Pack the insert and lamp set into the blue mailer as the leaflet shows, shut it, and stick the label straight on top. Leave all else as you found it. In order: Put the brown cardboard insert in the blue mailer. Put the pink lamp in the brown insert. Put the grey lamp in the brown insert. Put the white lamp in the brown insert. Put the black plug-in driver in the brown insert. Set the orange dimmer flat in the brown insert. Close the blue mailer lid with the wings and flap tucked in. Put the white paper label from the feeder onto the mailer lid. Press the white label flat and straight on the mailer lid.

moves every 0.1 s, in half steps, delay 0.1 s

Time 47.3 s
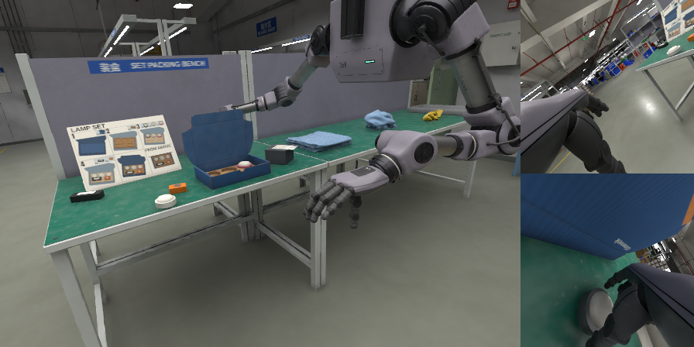C519 R434598584465593507468495405054t515499626i525593627m505543573r489540565l473538559e528524586 L532577379461591488589541518096t515512623i526395624m505394625r484394622l460398603e648548418

Rt500509500i500491500m500500497r500500497l500500497
Rt500496499i501504499m500500501r500500501l500500501
Ri501507499m500500502r500500502l500500502
Rt500492499i501508499l500500502
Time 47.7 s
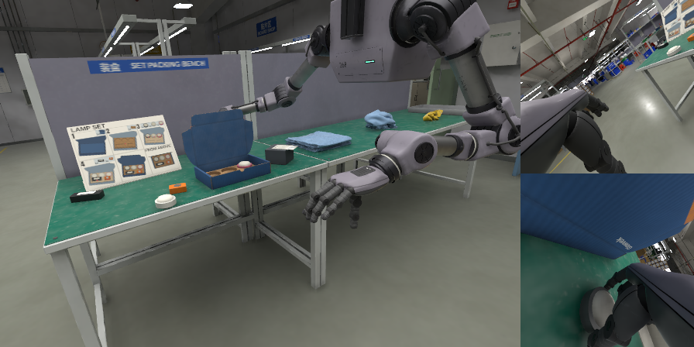C519 R434598584465593507468495405057t515497624i525596626m505543574r489540566l473538560e529524586 L532577379461591489589541518096t515512623i526395624m505394625r484394622l460398603e648548418

R497500499t500497500i500502500
hold
hold
hold
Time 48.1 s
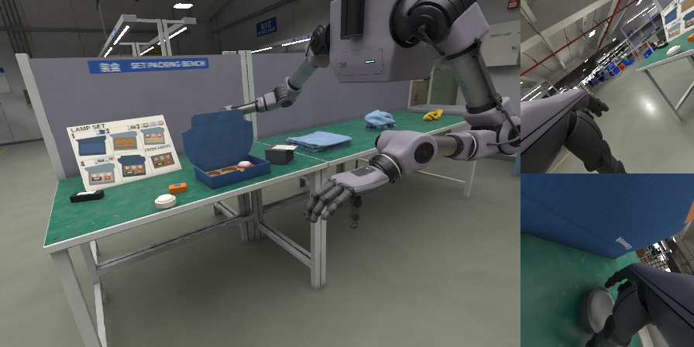C519 R433598584465593507468495405055t515499625i525594626m505543574r489540566l473538560e528525586 L532577379461591489589541518096t515512623i526395624m505394625r484394622l460398603e648548418

Rt500501500
Rt500504500i500496500
hold
Rt500504500
Rt500503500i500497500
R500498500t500503500i500497500
Rt500503500i500497500
R500500500t500503500i500497500
Rt500503500i500497500
Rt500503500i500497500
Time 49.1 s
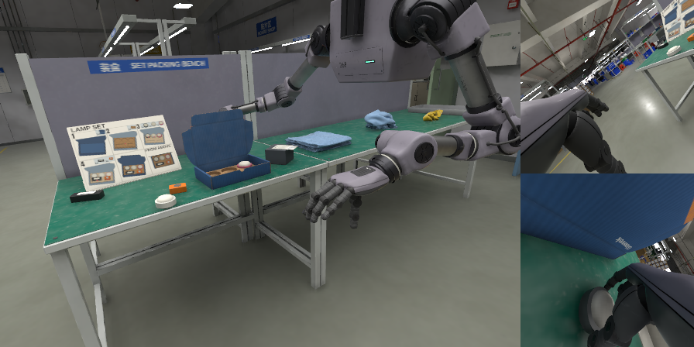C519 R434598584465593507468495405047t515504625i524588626m505543574r489540566l473538560e528525586 L532577379461591489589541518096t515512623i526395624m505394625r484394622l460398603e648548418

Rt500498500i500497500
Rt500503500i500497500r500500499
Rt500510500i499492500m500500497r500500497l500500498
Rt500516500i499488500
Ri499487500m500500497r500500497l500500497
Rt502514499i499486499m500500497r500500497
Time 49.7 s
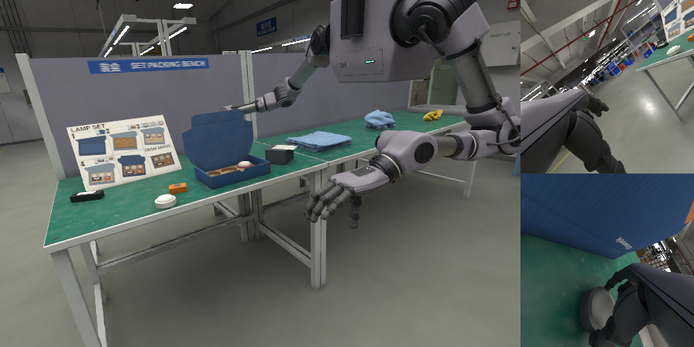C519 R434598584465593507468495405044t514506625i524587626m505544571r489540563l473538557e528525586 L532577379461591489589541518096t515512623i526395624m505394625r484394622l460398603e648548418

R500496500m500500497r500500497l500500498
R500480500m500500497r500500497l500500498
R496460500t502514500m500500497r500501497l500500498
R481444498501502502500
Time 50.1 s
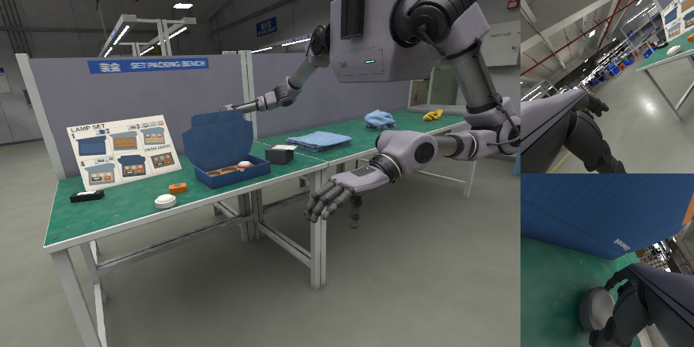C519 R433594584465593507468495405044t515506624i524587626m505544567r489540559l473538555e529522588 L532577379461591489589541518096t515512623i526395624m505394625r484394622l460398603e648548418

R464438493504502503500m500500497r500501498l500501498
R450434488504504505500
R442432485505506506500
R438424480505510506500m500501498r500501499l500501498
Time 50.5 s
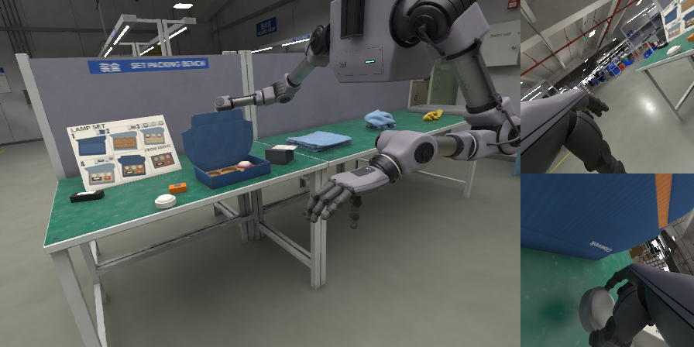C519 R424581582463592511465497406044t515505624i524586626m505544564r488541557l473539553e526520588 L532577379461591488589541518096t515512623i526395624m505394625r484394622l460398603e648548418

R434416473505512506500
R434412467506516508500
R437414461503518507500
R441414450502522508500
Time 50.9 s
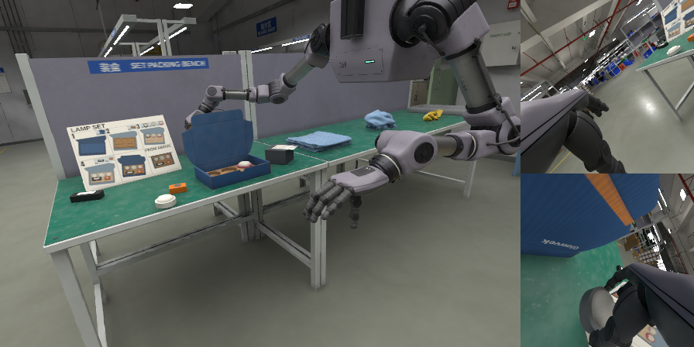C519 R410563576460590518455498411045t515505624i524586626m505545563r488542556l472539551e518520582 L532577379461591488589541518096t515512623i526395624m505394625r484394622l460398603e648548418

R444416442502526508500
R453420432499530507500
R461424421494532507500
R471434414491534509500
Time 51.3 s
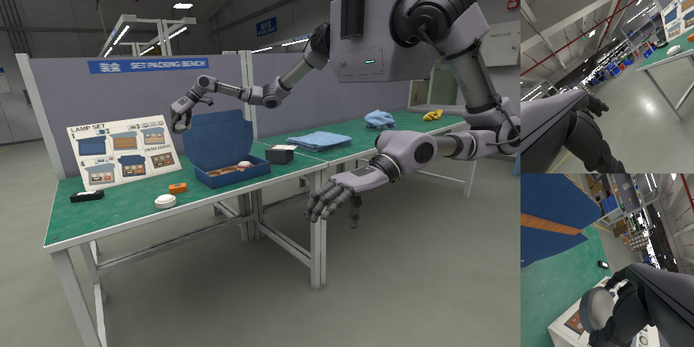C519 R400546562460588525438495422045t515505624i524586626m505545563r488542556l472539551e510525570 L532577379461591488589541518096t515512623i526395624m505394625r484394622l460398603e648548418

R477438405486538509500
R491450400484540508500
R502456395479542508500
R517470395477546507500
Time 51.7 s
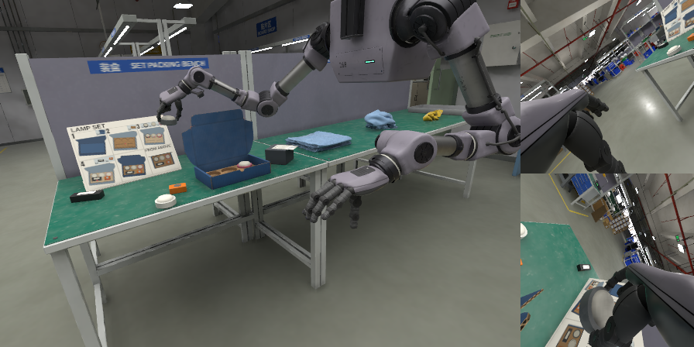C519 R397534541463589525419482444045t515505624i524586626m505545563r488542556l472539551e505532551 L532577379461591488589541518096t515512623i526395624m505394625r484394622l460398603e648548418

R529482396474548506500
R544500400471550505500
R556518408471552500500
R567542427473552495500
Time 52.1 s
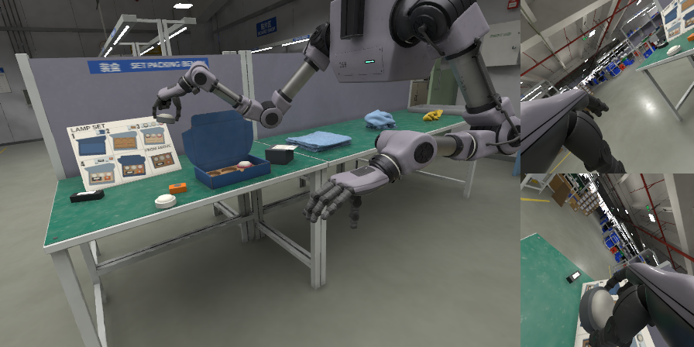C519 R406534520468593519406471482045t515505624i524586626m505545563r488542556l472539551e509541527 L532577379461591488589541518096t515512623i526395624m505394625r484394622l460398603e648548418

R572560446479548492500
R572578471488544488500
R569586492496536486500
R565592512501530484500
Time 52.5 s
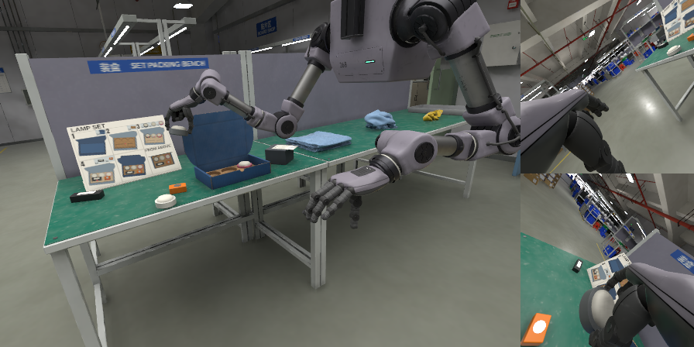C519 R421548513480596517404477516045t515505624i524586626m505545563r488542556l472539551e522549514 L532577379461591488589541518096t515512623i526395624m505394625r484394622l460398603e648548418

R561596527507524481500
R555592536511518482500
R550588545514514482500t503515500r500501499l500501500
R544576548516510482500
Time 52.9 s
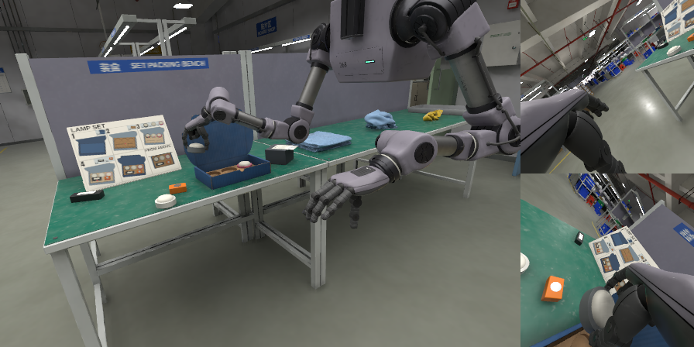C519 R434567520495597525405488529045t515505624i524586626m505545563r488543556l472540551e533555516 L532577379461591489589541518096t515512623i526395624m505394625r484394622l460398603e648548418

R536564545515506484500
R531554543514504487500
R524544537510504489500
R515526524506502493500
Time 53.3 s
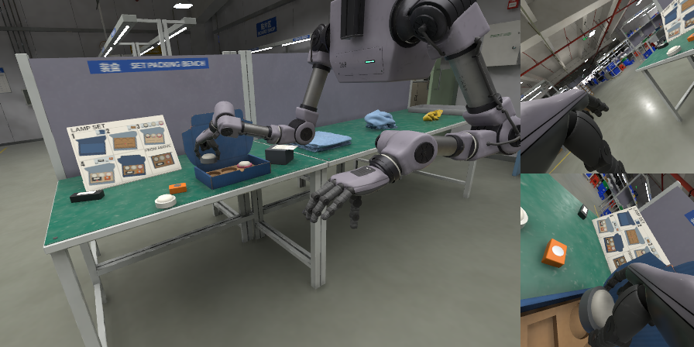C519 R442580530507594535405495532045t516505625i524587626m505545563r488543555l472540551e538557521 L532577379461591489589541518096t515512623i526395624m505394625r484394622l460398603e648548418

R504508509503500496500
hold
hold
R492514517
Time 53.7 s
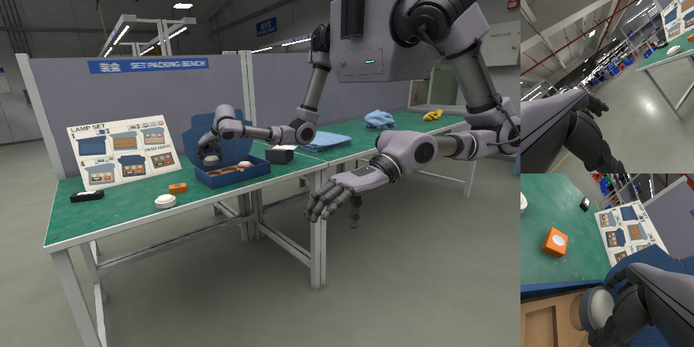C519 R442580531507593535405495532045t516506625i524587626m505545563r488543555l472540551e538557522 L532577379461591489589541518096t515512623i526395624m505394625r484394622l460398603e648548418

R486530531
R487544528
R492550515
R497544504
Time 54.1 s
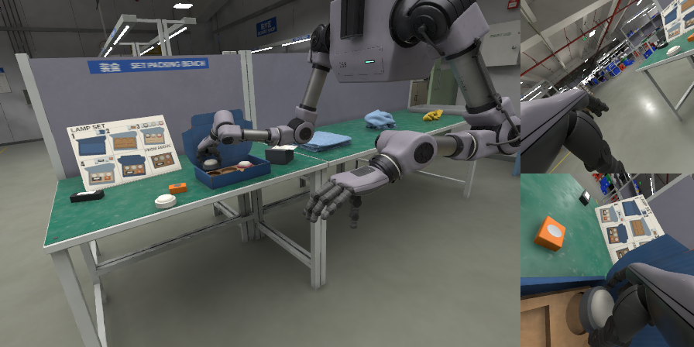C519 R439589536508593535405496532045t516506625i524587626m505545563r488543555l472540551e538557527 L532577379461591489589541518096t515512623i526395624m505394625r484394622l460398603e648548418

R501536502
R500526500t501514500
R500522500
R500512500
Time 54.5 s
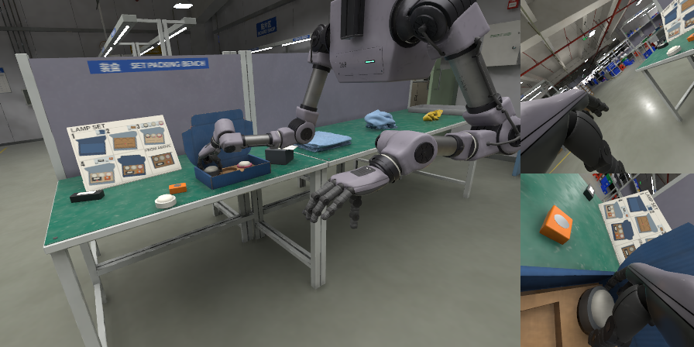C519 R439595536508593535405496532045t516505625i524586626m505545563r488543555l472540551e538557527 L532577379461591489589541518096t515512623i526395624m505394625r484394622l460398603e648548418

R500504500
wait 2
Rt501511500i499490500
Rt500504500i500497500
Rt500499500i500501500
hold
Rt500499500
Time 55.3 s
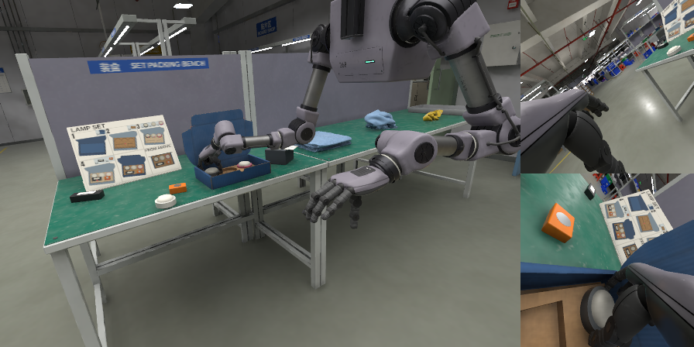C519 R439596536507593535405495532047t515504625i524588626m505545563r488543555l472540551e539557527 L532577379461591489589541518096t515512623i526395624m505394625r484394622l460398603e648548418

Rt500499500i500501500
Rt500497500i500503500
Rt500493500i501507500m500499503r500499503l500499502
Rt500490500i501510500m500499507r500497506l500499504
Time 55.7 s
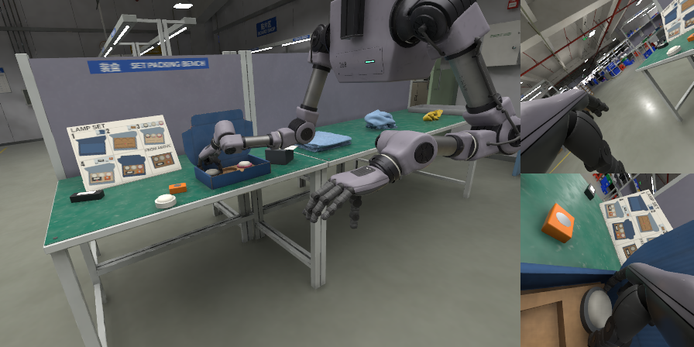C519 R439596536507593535405495532050t515502625i524590626m505545563r488543556l472540551e539557527 L532577379461591489589541518096t515512623i526395624m505394625r484394622l460398603e648548418

Rt500489499m500498507r500497506l500499504
Rt500492498i501509499m500500506r500499506l500499505
Rm500500505r500500505
Rl500499503
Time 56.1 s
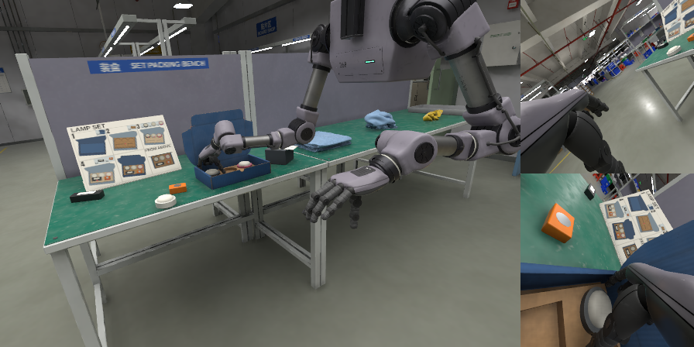C519 R439596536507593535405495532068t515490623i526603625m505543571r489540563l473539557e539557527 L532577379461591489589541518096t515512623i526395624m505394625r484394622l460398603e648548418

Rl500499502
Rt500499500
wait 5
R500498500
R502482499
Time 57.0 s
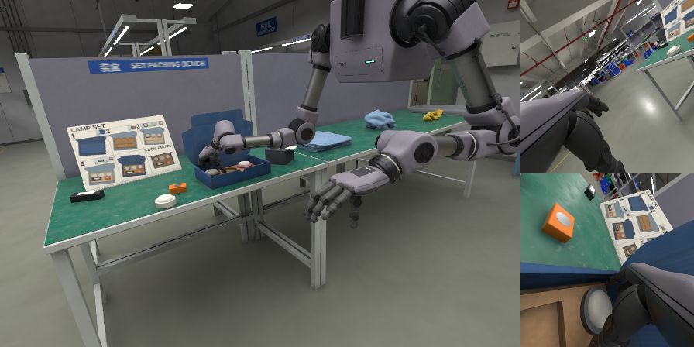C519 R439596536507593535405495532071t515488623i526604625m505543574r489540566l473538559e539557527 L532577379461591489589541518096t515512623i526395624m505394625r484394622l460398603e648548418

R501464497
R503446492
R502436486498500501500
R486440465489502510500
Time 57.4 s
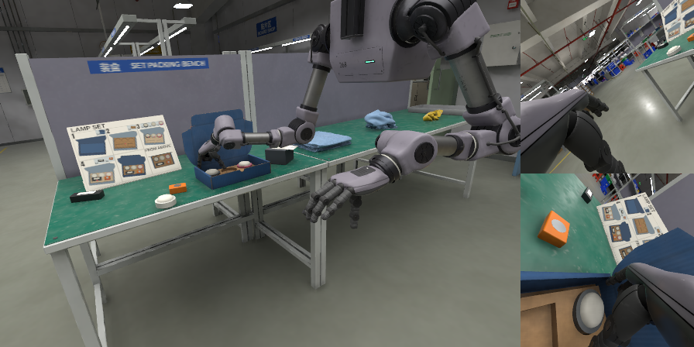C519 R440587535507593535405495532071t515488623i526605625m505543574r489540566l473538559e538557526 L532577379461591489589541518096t515512623i526395624m505394625r484394622l460398603e648548418

R464452442478504519500
R450468426471504523500
R445480420466504522500
R444488418465506519500
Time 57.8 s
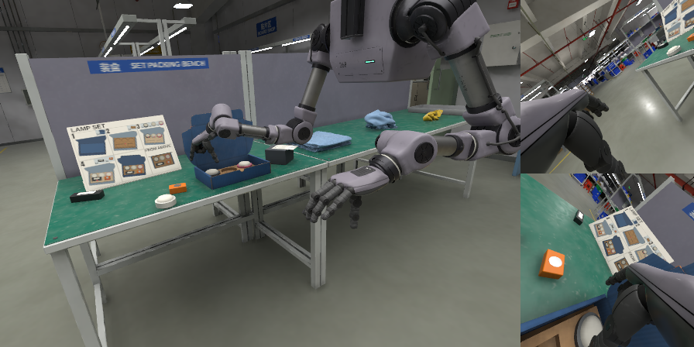C519 R432578522495598519407488535071t515488623i526605625m505543574r489540566l473538559e533555518 L532577379461591488589541518096t515512623i526395624m505394625r484394622l460398603e648548418

R442492414464508517500
R443498412463508515500
R449502414464506512500
R454506411463508511500
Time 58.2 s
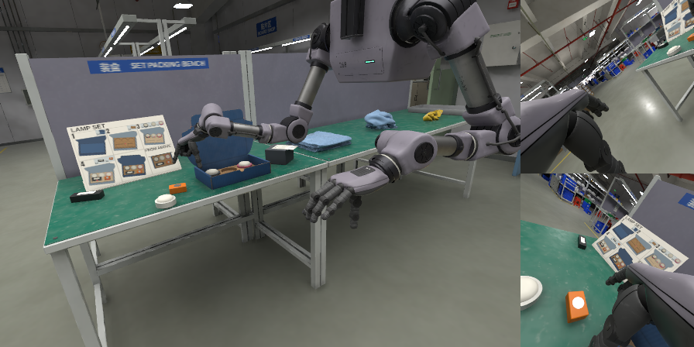C519 R418577500483598491411489544071t515488623i526605625m505543574r489540566l473538559e526551509 L532577379461591488589541518096t515512623i526395624m505394625r484394622l460398603e648548418

R456508410462508509500
R462516410460510505500
R469524420461510503500
R481532440470510501500
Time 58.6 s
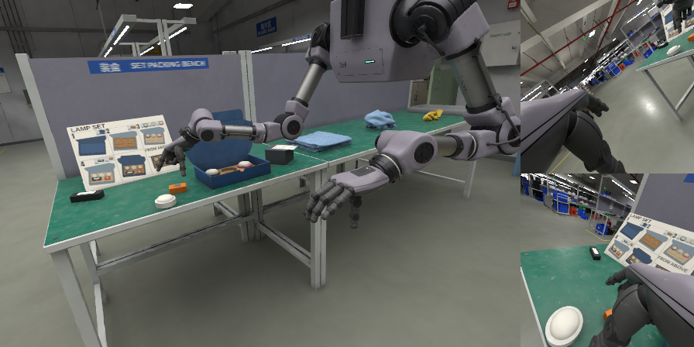C519 R410579482478592468414497552071t515488623i526605625m505543574r489540566l473538559e521546502 L532577379461591488589541518096t515512623i526395624m505394625r484394622l460398603e648548418

R494534468479508499500
R501524488488504499500
hold
hold
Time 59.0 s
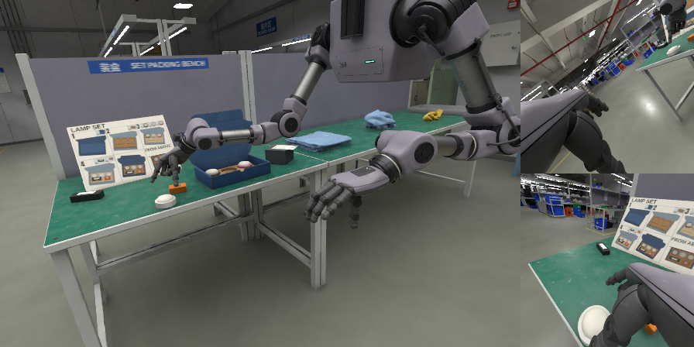C519 R408585476476587457417505555071t515488623i526605625m505543574r489540566l473538559e520545501 L532577379461591489589541518096t515512623i526395624m505394625r484394622l460398603e648548418

hold
R498520496t500506502i500498501
R497540493t500508501i499495501
R496550491t500507501
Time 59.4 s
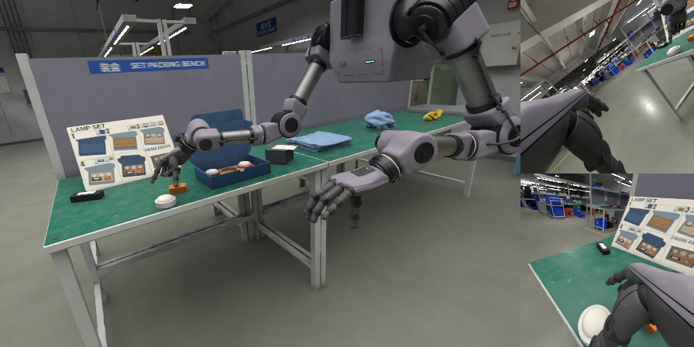C519 R408589475476587458417505555064t515493624i526602626m505543574r489540566l473538559e519545501 L532577379461591489589541518096t515512623i526395624m505394625r484394622l460398603e648548418

R496552491t500502500i500496500
R495548494t500504501i500495501
R497538493t500501500i500499500
R498520496t500502500i500499500
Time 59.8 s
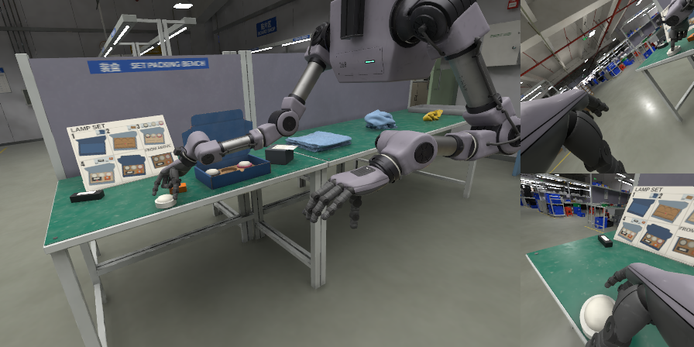C519 R407598474477587458417504555058t515497625i525596626m505543574r489540566l473538559e517543500 L532577379461591488589541518096t515512623i526395624m505394625r484394622l460398603e648548418

Rt500505501i500494501m500500499r500500499l500500499
Rt500498500i500500499m500500501r500499500l500500501
Ri500502499l500500501
Rt500498499i500503499r500500501
